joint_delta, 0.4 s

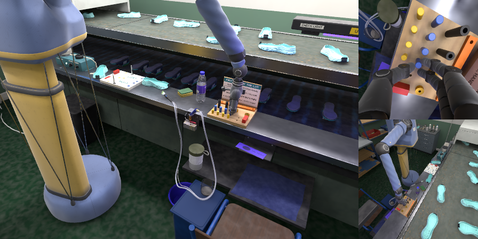R joints 57 91 -117 68 -28 21 74, 285 -1025 806, 7 3 -100, 99 9 7, 8, tips 0 -18 176, 15 16 179, -15 8 178. Torso joints 913. Base. Camera -1011 -1080 1562, 80 24 -55, 30 -96 1

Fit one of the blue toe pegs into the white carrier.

R504506507505489497493492t500509497i500493497m500497498 B500500500
